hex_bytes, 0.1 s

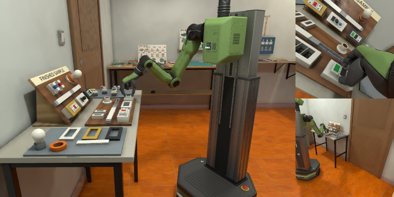R -120 343 1256, -3 100 2, -100 -3 0, 28, tips 15 25 124, 24 68 125, 6 68 125, -10 43 56. Base. Camera 1200, 0 28 96, 100 1 0

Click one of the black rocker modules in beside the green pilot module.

800800800800800800B0B80080080080180E80280180E801800800800800800800
